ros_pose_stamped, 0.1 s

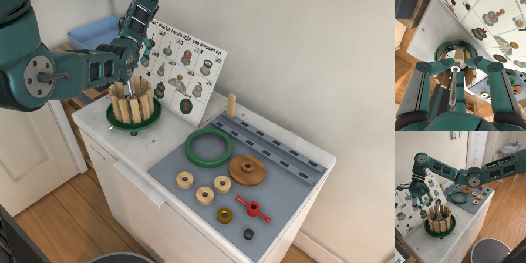R 467 432 211, -1 0 -100, 41 -91 -1, 27, tips 0 -22 152, 19 11 152, -19 11 152. Base. Camera 88 -459 789, 42 57 -71, 81 -59 1
pose: {position: {x: 0.4673, y: 0.4320, z: 0.2108}, orientation: {x: -0.978, y: -0.209, z: 0.004, w: 0.003}}
gripper: {position: 0.0274}
thumb: {thumb_x: 0.0000, thumb_y: -0.0219, thumb_z: 0.1520}
index: {index_x: 0.0190, index_y: 0.0110, index_z: 0.1519}
middle: {middle_x: -0.0192, middle_y: 0.0111, middle_z: 0.1523}
base: {forward: 0.0000, left: 0.0000, turn_left: 0.000}

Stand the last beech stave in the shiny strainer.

pose: {position: {x: 0.5081, y: 0.3827, z: 0.2124}, orientation: {x: -0.994, y: -0.113, z: 0.002, w: 0.008}}
thumb: {thumb_x: 0.0000, thumb_y: -0.0213, thumb_z: 0.1520}
index: {index_x: 0.0190, index_y: 0.0110, index_z: 0.1518}
middle: {middle_x: -0.0194, middle_y: 0.0110, middle_z: 0.1522}
